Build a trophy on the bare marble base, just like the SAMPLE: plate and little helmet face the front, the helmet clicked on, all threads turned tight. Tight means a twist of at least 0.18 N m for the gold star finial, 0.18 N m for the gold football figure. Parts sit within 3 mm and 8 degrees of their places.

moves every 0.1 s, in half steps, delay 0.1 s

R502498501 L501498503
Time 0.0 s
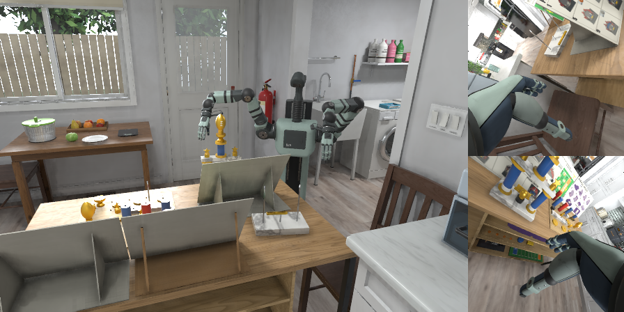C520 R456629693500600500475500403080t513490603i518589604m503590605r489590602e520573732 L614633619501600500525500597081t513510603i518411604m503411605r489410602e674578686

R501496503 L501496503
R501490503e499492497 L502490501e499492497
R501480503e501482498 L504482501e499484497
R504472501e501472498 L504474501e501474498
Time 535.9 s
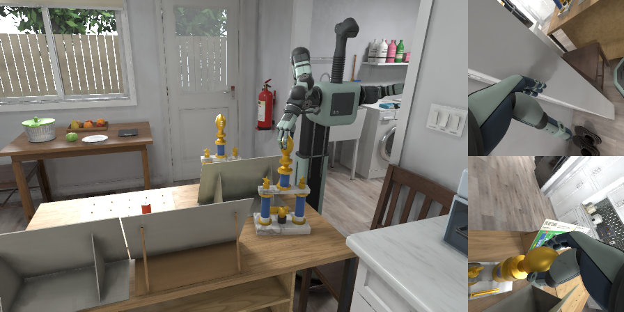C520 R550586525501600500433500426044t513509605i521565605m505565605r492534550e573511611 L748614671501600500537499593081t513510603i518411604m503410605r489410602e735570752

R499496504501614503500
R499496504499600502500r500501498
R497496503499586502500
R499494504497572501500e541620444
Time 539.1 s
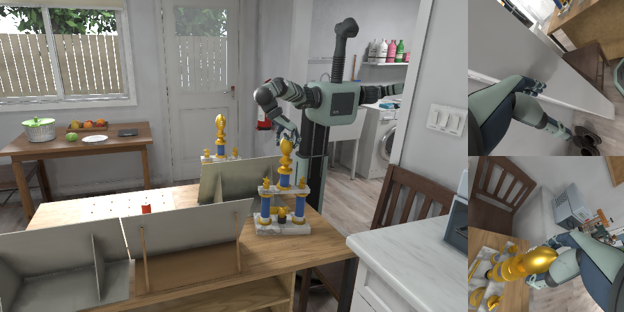C520 R550586526500600500594500465051t512504605i520568606m505568606r492534555e549543602 L748614671501600500537499593081t513510603i518411604m503410605r489410602e735570752

R503496503500542500500t501514499i499495499m500494498r500500498
R502498501501566498500t501523497i499491498m499490497
R500498500501582498500t502525496i499489498m499489497r500500497
R500498500500596500500t502527495i499487498m499486497e525408552
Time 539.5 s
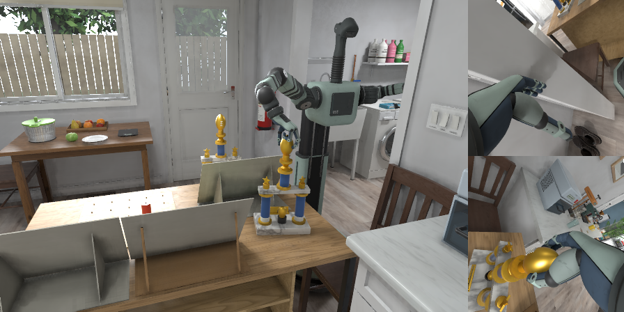C520 R550586526501600500576500435045t512508604i520566605m505566605r492534554e548533607 L747614671501600500537500593081t513510603i518411604m503410605r489410602e734570752

R500498500499608502500t502527495i499486498r500500498
R499498502499614504500m500486497r500500498
R499500502499616504500r500500498
R499500504501614503500
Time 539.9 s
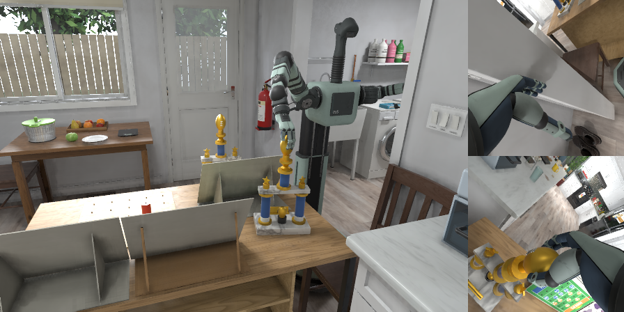C520 R550586525501600500508500400044t512509605i520565605m505566605r492534551e555516616 L748614671501600500537500593081t513510603i518411604m503410605r489410602e735570752

R499500504501614503500r500500498
R499500504499616502500
R499498504499616502500
R497498503499614502500r500501498
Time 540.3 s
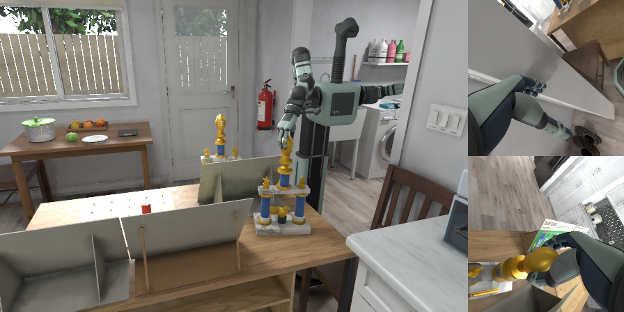C520 R550586525500600500432500427044t513509605i520566605m505566605r492534549e573511611 L748614671501600500537499593081t513510603i518411604m503410605r489410602e735570752

R496496505499612502500
R496496505499600502500
R496496505499588502500
R498496506497574501500r499501499e541622444
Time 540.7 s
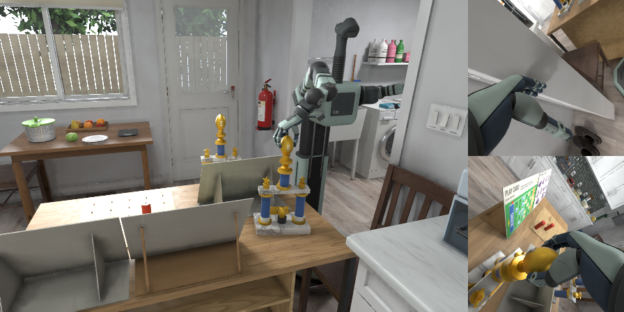C520 R550587526500600500400500494044t513508605i520565605m505565605r492535547e590526596 L748614671501600500537499593081t513510603i518411604m503410605r489410602e734570752

R501496504497544501500
hold
hold
hold
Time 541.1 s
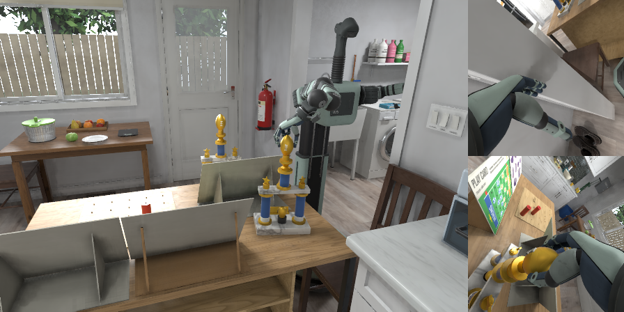C520 R550587526501600499402501521044t512508605i520565605m505565606r491536546e596542589 L748614671501600500537500593081t513510603i518411604m503410605r489410602e734570752

R501496503502502501500t501521497i499490498m500489497
R501496503500504500500t500507500i499497500m500496500
R501496503500498500500t500499500i500501500m500501500
R501498503500488500500
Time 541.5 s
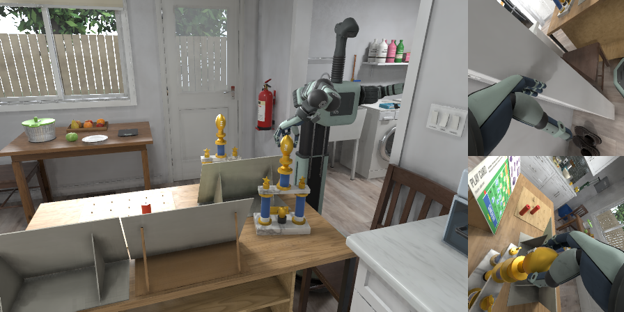C520 R550587526500600500403500522045t512508605i520566605m505566606r491536546e596543588 L748614671501600500537500593081t513510603i518411604m503410605r489410602e734570752

R499498504500464500500t500499500
R499500504500440500500t500499500i500501500m500500499
R501498504502424501500t500497500i500503500m500502500
R501500503501408498500t500495500i500508500m500508500r500499503
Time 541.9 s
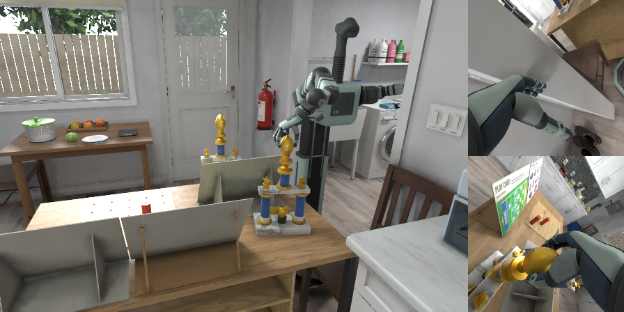C520 R550587526500600500400500492049t512506605i520568605m505568606r491536546e592531593 L748614671501600500537500593081t513510603i518411604m503410605r489410602e734570752

R500500500501394498500t500497500i500508500m501509500r500499504
R502502501499386497500t500499500i500505500m501506500r500500505e411436577
R499502502501386498500t500502500i499501500m500501500r500499505
R499502502501384496500r501499504
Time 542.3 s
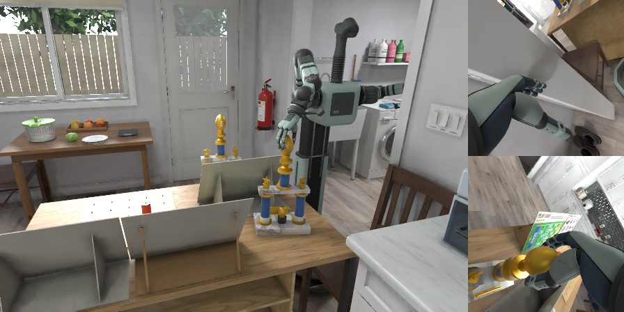C520 R551586525500600500434500425060t512503605i520576606m505576606r491535551e576513608 L748614671501600500537500593081t513510603i518411604m503410605r489410602e734570752

R496500501501384498500i500499500r501499504
R495500503499384497500i500499500
R495500503501386498500
R495500503501384498500
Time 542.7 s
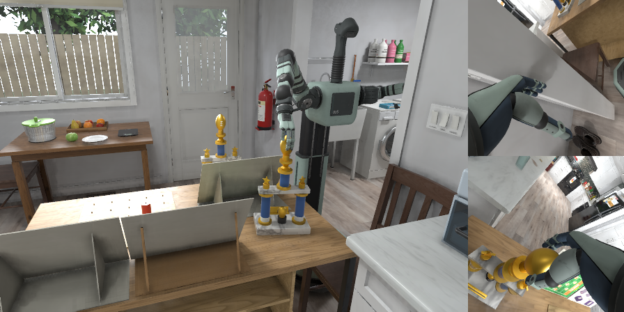C520 R551586526500600500512500401057t512504605i520575605m505575606r492534555e558514617 L748614671501600500537500593081t513510603i518411604m503410605r489410602e735570752

R496500501501386498500m500499500
R495500503501398498500t500504500i500496500m500495500
R495500503500414500500
R497498503500426500500t500499500i500496500m500495500
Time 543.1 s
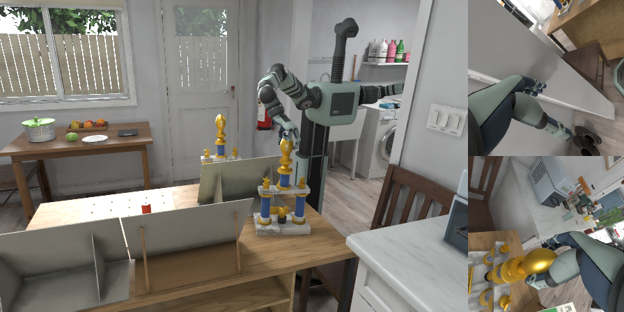C520 R550586526500600500578500438054t512505605i520573606m505572606r492534555e548529610 L748614671501600500537500593081t513510603i518411604m503410605r489410602e735570752

R498498506500448500500i500496500m500495500
R498500506500474500500i500495500m500494500
R503498505500498500500m500494500
R503498505500516500500t500504500i500499500m500498499
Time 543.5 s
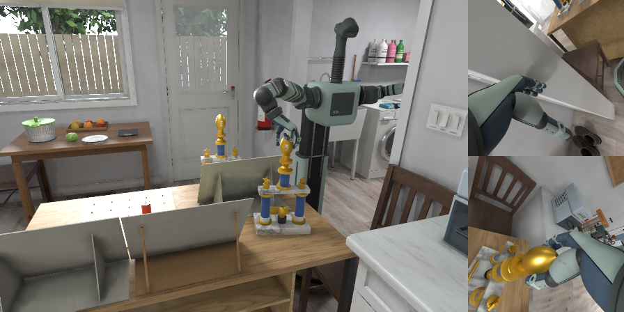C520 R550586526500600499594500465051t512504605i520569606m505567606r492534555e549544601 L748614671501600500537499593081t513510603i518411604m503410605r489410602e735570752

R503498503500542500500t501513500i500495500m500495498r500500498
R501498503500568500500t501523498i499491499m500491497
R499498502501584498500t502526496i499489498m500489496r500500497
R499498502500598500500m500489497e525406552
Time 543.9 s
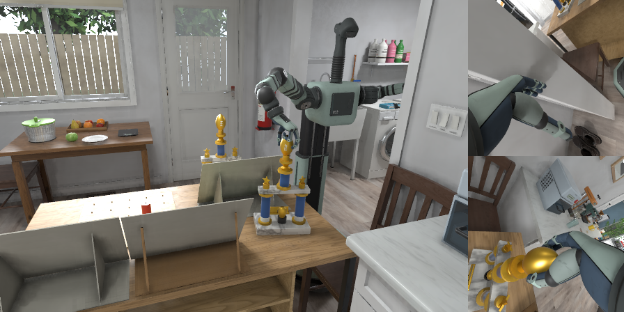C520 R550586525500600500576500435045t512508605i520566606m505566605r492534554e548533607 L747614671501600500537499593081t513510603i518411604m503410605r489410602e735570752

R501498503499608502500t503527495i499487498m500485496r500500498
R501498504501612503500r500500498
R499500502499604502500t504526495i499487498r500500498
R501500503499564502500
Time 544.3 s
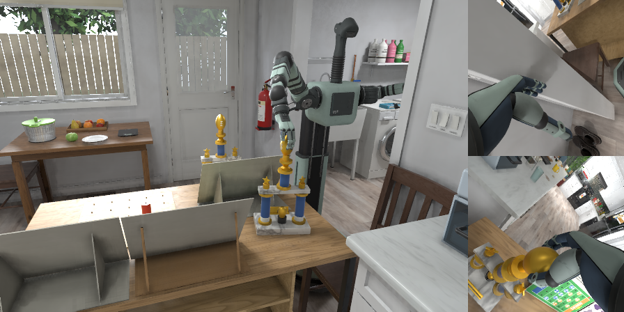C520 R550586525501600500510500401044t511509605i520566605m505566605r492534551e555516616 L748614671501600500537499593081t513510603i518411604m503410605r489410602e735570752

R501498504499524502500t505526495r500500498
hold
hold
R501498503500504500500t504529494i498486497m499484496r499501498
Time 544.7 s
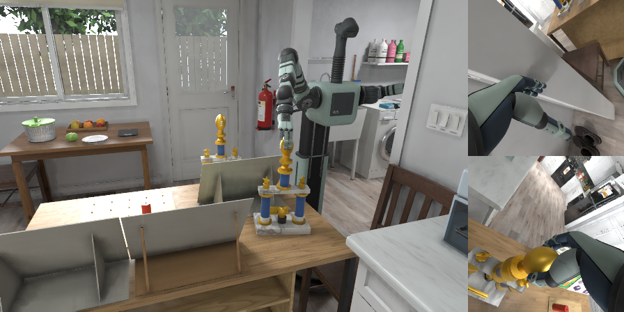C520 R550586525500600499491500400044t512509605i520565605m505565605r492534549e560512616 L748614671501600500537499593081t513510603i518411604m503410605r489410602e735570752

R501500503500518500500t504531493i498485497m499483495
R501500503500530500500i498484497
R501500503500536500500m500483495r500501499
R499500502500538500500
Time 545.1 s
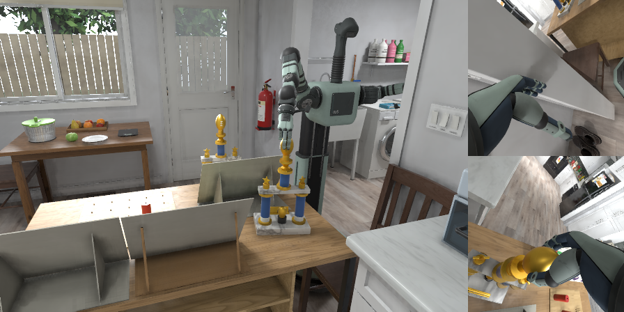C520 R550586525500600499477500403044t512509605i519565605m504565605r491535548e563512616 L748614671501600500537500593081t513510603i518411604m503410605r489410602e735570752

R499500502500540500500
R501500503500540500500
R501500503500538500500
R499500502500538500500
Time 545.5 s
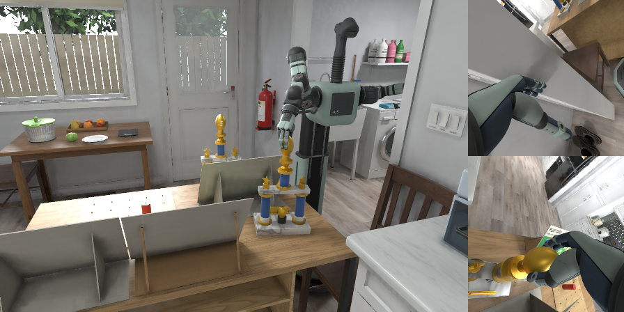C520 R550586525500600499450500413044t512509605i520565605m504565605r491536547e569511613 L748614671501600500537500593081t513510603i518411604m503410605r489410602e735570752

R499500502500538500500
R499500502499540502500
R499498502499540502500
R499498502500538500500
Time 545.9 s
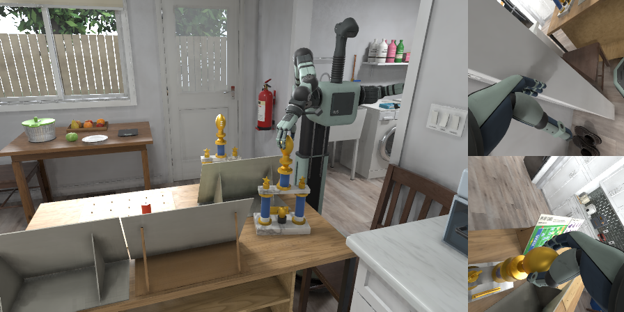C520 R550587525500600499428500430044t512509605i520565605m505565605r491536547e576512609 L748614671501600500537500593081t513510603i518411604m503410605r489410602e735570752

R499498504500538500500
R499498504500538500500
R499498504500540500500
R499498504500538500500
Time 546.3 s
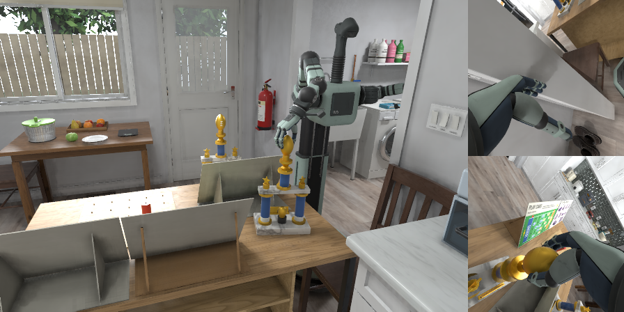C520 R550587525501600500412500452044t511509605i520565605m505565605r491536547e582516604 L748614671501600500537500593081t513510603i518411604m503410605r489410602e735570752

R499498504499528502500
R499498504499518502500
R499498504500514500500
R499498504500514500500t507532493
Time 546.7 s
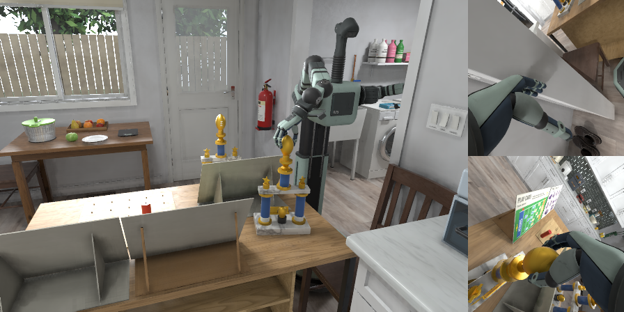C520 R550587525500600500405500469043t510509605i520565605m505565605r491536547e586520600 L748614671501600500537500593081t513510603i518411604m503410605r489410602e735570752

R499498504500514500500
R499498504500514500500
R499498504500514500500
R499498504500514500500
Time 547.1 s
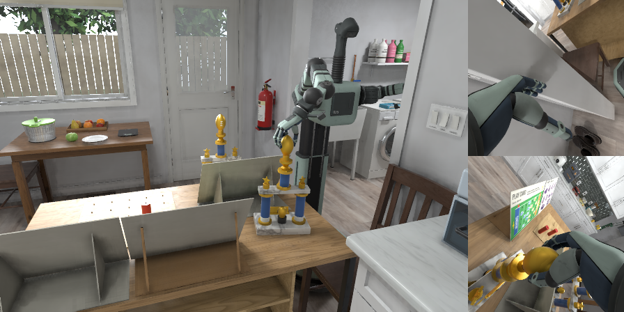C520 R550587526500600500403500478043t510509605i520565605m505565605r491536547e588522598 L748614671501600500537500593081t513510603i518411604m503410605r489410602e734570752

R499498504500514500500t508532492
R499498504499514502500
R499498504500498500500
Rt508532492
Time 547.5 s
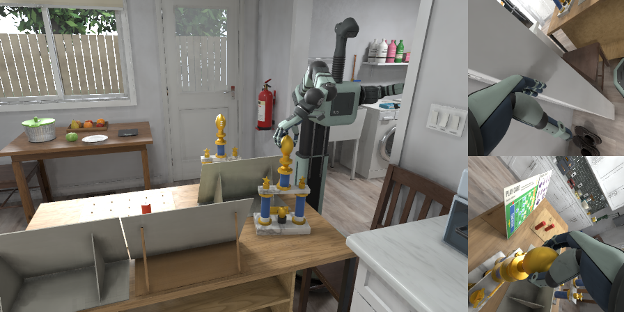C520 R550587526500600500401500486043t511509604i520565605m505565605r491536547e590525596 L748614671501600500537500593081t513510603i518411604m503410605r489410602e734570752

hold
hold
hold
R499498502500496500500t505524496i498488498m500487497
R499496502500490500500t502508499i499496499m500495499
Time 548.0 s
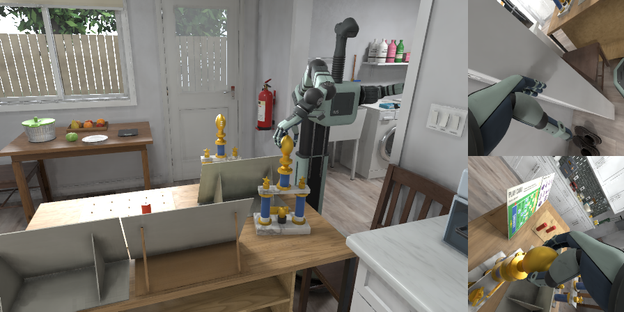C520 R550587526501600500402501482043t513509605i520565606m505565605r491536547e589524597 L748614671501600500537500593081t513510603i518411604m503410605r489410602e734570752

R499496502500486500500t500499500i500501500m500501500
R499496502498486499500
R499494502498486499500t499500500i500501500m500501500
R499494502500488500500t499500500m500501500
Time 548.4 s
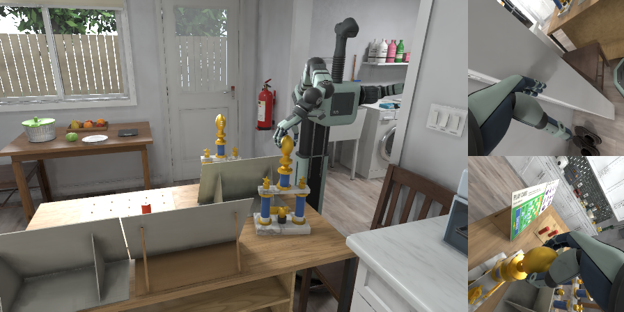C520 R550587526500600500404500473048t513506604i520567606m505567606r491536547e588521599 L748614671501600500537500593081t513510603i518411604m503410605r489410602e735570752

R499496502500492500500t499498500i500502500m500503500
R499498502t500495500i500506500m500507500r500499502
R499498502t500494500i500509500m500509500r500499504
Ri500508500m501508500r500499504
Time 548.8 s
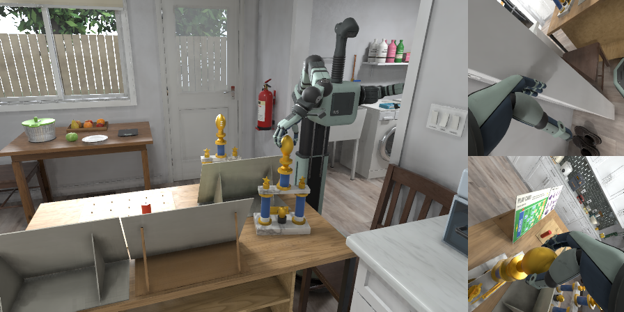C520 R550586526500600500406500467052t512504605i520570606m505570606r491536547e586519601 L748614671501600500537500593081t513510603i518411604m503410605r489410602e735570752

Rt500498500r500499505
Rr500499504
Rr500499504
Rt500501500
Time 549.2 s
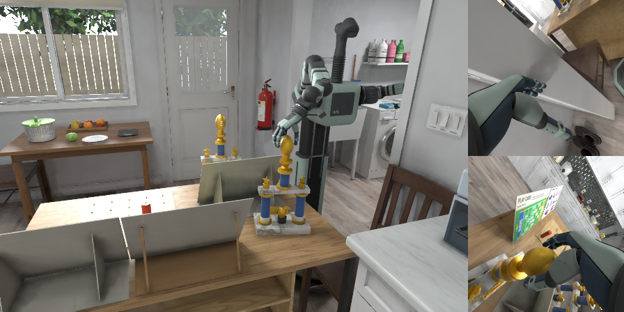C520 R550586526500600500406500467064t513500604i520578606m505577606r491534553e586519601 L748614671501600500537500593081t513510603i518411604m503410605r489410602e735570752

hold
R497500503
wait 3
R497468501
R501440503
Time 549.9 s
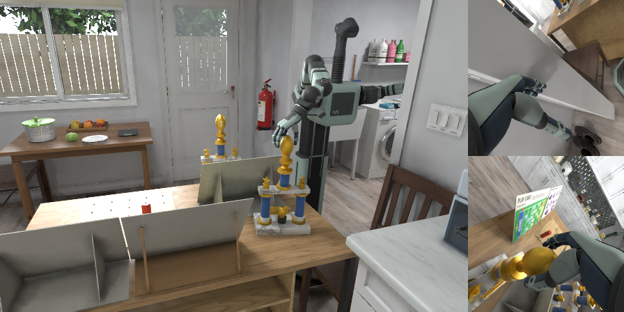C520 R550586526500600500406500467064t513501604i520578606m506577606r491533555e586519601 L748614671501600500537500593081t513510603i518411604m503410605r489410602e735570752

R518430510500498500500
R537442522500494500500
R562464536500492500500
R580486546500490500500
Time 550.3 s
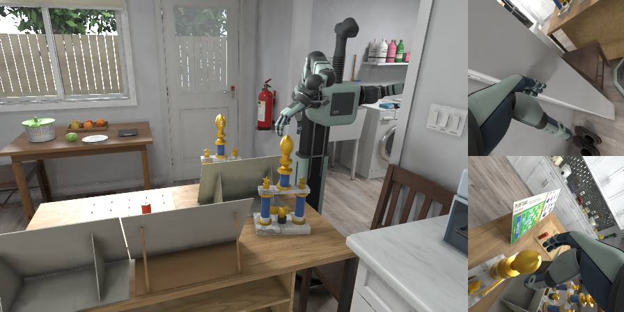C520 R554574527500600500406500465064t513501604i520578606m506577606r491533555e589514605 L748614671501600500537500593081t513510603i518411604m503410605r489410602e735570752

R587498551502488501500
R589498549503488499500
R587498549501488498500
R580500546500488500500
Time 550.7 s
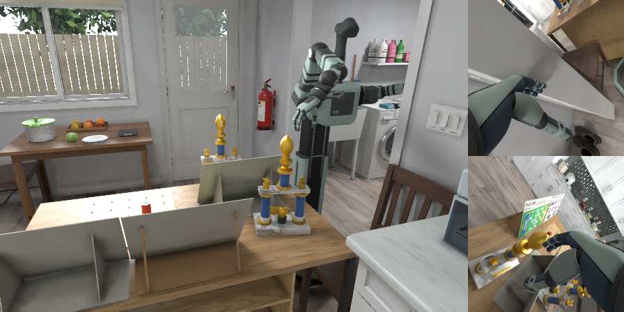C520 R572572537500600500409500458064t513501604i520578606m506578606r491533555e595506615 L748614671501600500537500593081t513510603i518411604m503410605r489410602e735570752

R549500530
R517500512
R499500502
hold
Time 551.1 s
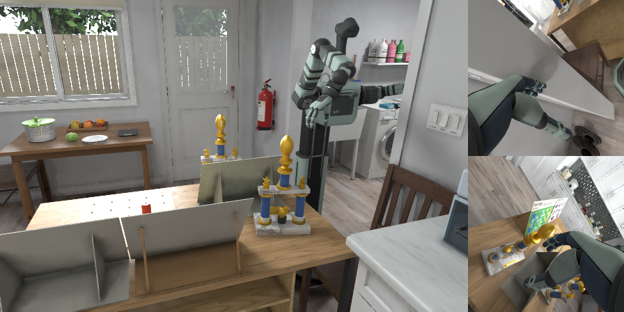C520 R583572544499600500412499453064t513501604i520578606m506578606r491533555e598502620 L748614671500600500537500593081t513510603i518411604m503410605r489410602e735570752

hold
hold
hold
hold
